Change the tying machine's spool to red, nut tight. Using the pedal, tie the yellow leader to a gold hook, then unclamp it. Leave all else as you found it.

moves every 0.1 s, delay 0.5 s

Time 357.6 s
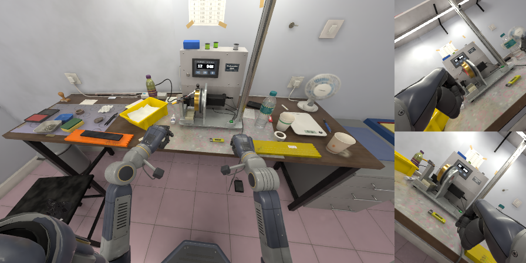C542 R541615355494577564493436577000t521545581i517548624m506543574r490540566l478538560e554636237 L472600351532564570473576442000t521456580i517452625m506456574r490459566l478461560e446636242 E506543

R500509498
R500505499
Ri500501500
hold
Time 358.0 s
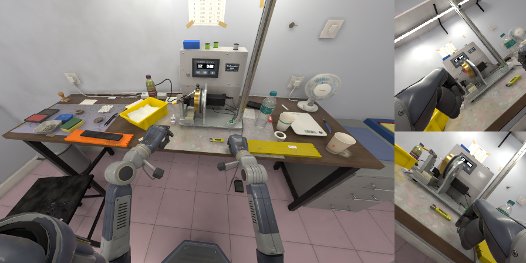C542 R541626363495577564494436576000t521545581i517548624m506543574r490540566l478538560e553636240 L472600351532564570473576442000t521456580i517452625m506456574r490459566l478461560e447636242 E506543

Ri500502501
R500500498i499503501
R499500495i500501501
R499500491i501496499
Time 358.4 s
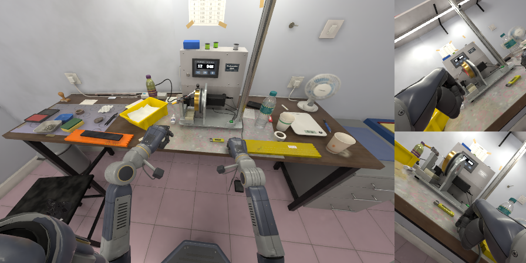C542 R541629362495576564494436576000t521545581i517548624m506543574r490540566l478538560e554636238 L472599351532564570473577442000t521456580i517452625m506456574r490459566l478461560e447636242 E506543

R499500489i501496499
R499499488
R499498489i500495498
R499496491
R499492494
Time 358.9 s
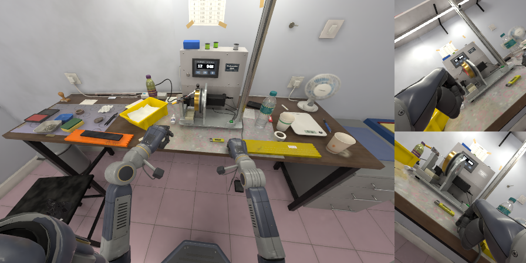C542 R540629361495577564494436576000t521545581i517551626m506543574r490540566l478538560e554636237 L472600351532564570473576442000t521456580i517452625m506456574r490459566l478461560e447636242 E506543

R499487496
R499485491i500502501
R498484484i499503501
R498485479
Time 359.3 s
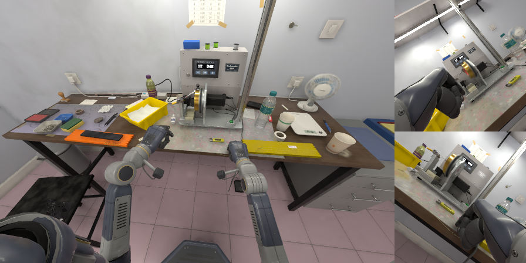C542 R540629356495577564494436576000t521545581i517547624m506543574r490540566l478538560e555636233 L472599351532564570473577442000t521456580i517452625m506456574r490459566l478461560e447636242 E506543

R498486478
R498488479
R498489481i500499500
R499493489
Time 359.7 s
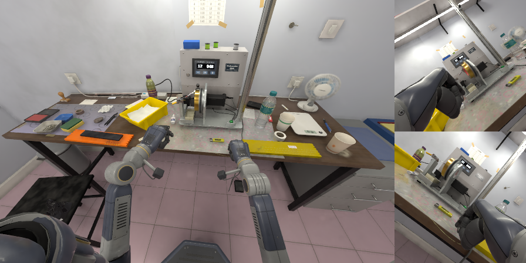C542 R540623353495577564494436576000t521545581i517547624m506543574r490540566l478538560e555636232 L472600351532564570473576442000t521456580i517452625m506456574r490459566l478461560e447636242 E506543

R500498496i500499500
Ri500501500
Ri500501500
hold
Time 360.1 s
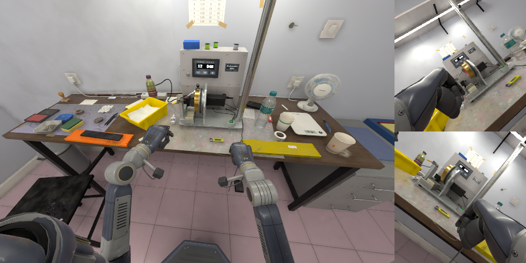C542 R539618344495577564494436576000t521545581i517548624m506543574r490540566l478538560e557635226 L472599351532564570473577442000t521456580i517452625m506456574r490459566l478461560e446636242 E506543

Rt500501506i499510503m500500504
Rt498493527i498529505m499505522
Rt496470542i503546503m499527543l500501500
Rt495447534i506546498m501552544
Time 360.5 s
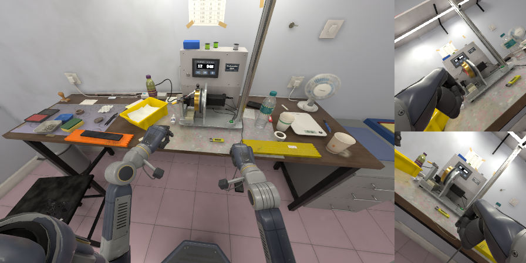C542 R539617342495577564494436576000t521544581i517547624m506543574r490540566l478538560e557635224 L472600351532564570473576442000t521456580i517452625m506456574r490459566l478461560e446636242 E506543

Rt497454516i506531496m501550526l501501500
Rt499473500i504516496m501536507l501500500
Rt499490498m501517500
hold
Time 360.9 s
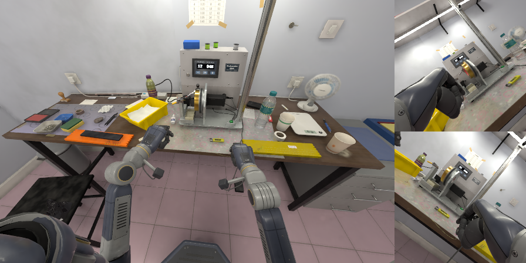C542 R539617342495577564494436576000t520542599i516564628m505545590r490540566l478538560e557635224 L472600351532564570473577442000t521456580i517452625m506456574r490459566l478461560e446636242 E506543

hold
Rt500499500
hold
hold
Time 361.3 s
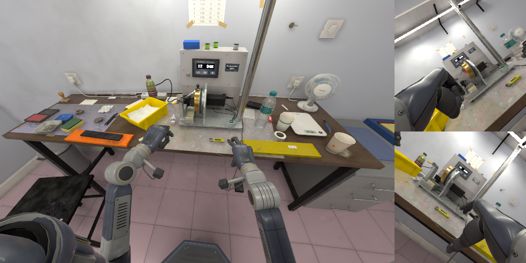C542 R539617342495577564494436576096t516491624i523603625m506601626r490540566l479539560e557635224 L472600351532564570473577442000t521456580i517452625m506456574r490459566l478461560e446636242 E506543

Re494500499
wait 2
Re494500500
hold
Re494500500
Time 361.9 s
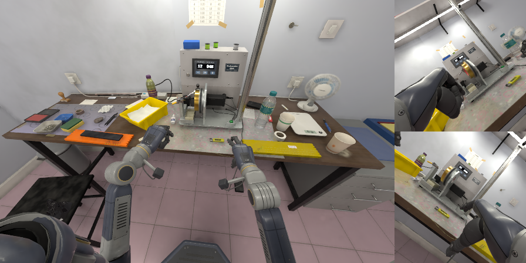C542 R538617342495577564494436576096t515488623i523604625m507606626r490540566l479539560e557635224 L472600351532564570473577442000t521456580i517452625m506456574r490459566l478461560e446636242 E506543

hold
Rt500504502i500498501m500498500e493499498
R498504493505501500500t500513502i500489501m500489500
R499509485512503500500t500513501i500489500m500489500
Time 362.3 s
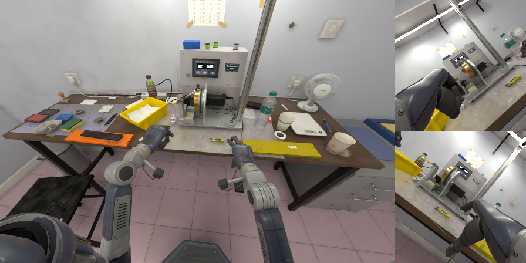C542 R539617342495577564494436576096t515488623i523604625m507606626r490540566l479539560e555635224 L472600351532564570473576442000t521456580i517452625m506456574r490459566l478461560e447636242 E506543

R497511482515504500500t500511500i500490500m500489500
R498512484515505499500t500509499i500491499m500489499
R498513490515505499500t500511500i500489500m500488500
R498514496515504500500t500513500i500490500m500488500
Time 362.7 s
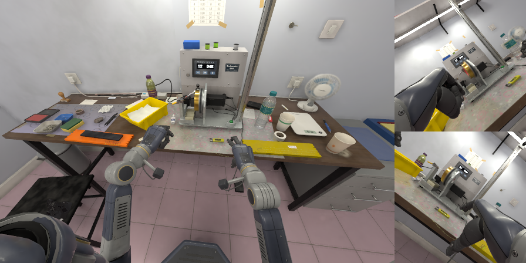C542 R539618341495575566495434575093t515493625i523600626m507602626r490540566l479539560e550634220 L472600351532564570473576442000t521456580i517452625m506456574r490459566l478461560e447636242 E506543

R499514503515504500500t500512500i501488500m500488500
R499514508516504500500t500510500i500488500m500488500
R499513511515504500500t500509500i500487500m500488500e493507516
R500512512513504500500t500509500i500492500m500488500e500510519
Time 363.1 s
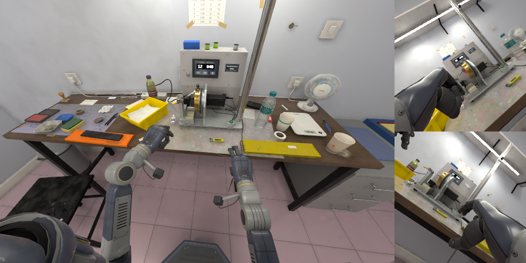C542 R538622336500560580498420560067t515506624i523587625m507589625r490540566l479539560e543628205 L472600351532564570473577442000t521456580i517452625m506456574r490459566l478461560e447636242 E506543

R501508508509503500500t500509500i500494500m500495500
Rt500504500i500496500m500496500
Rt500500499i500499500m500499500
Rt500500499i500498500m500498500r500500499l500500499
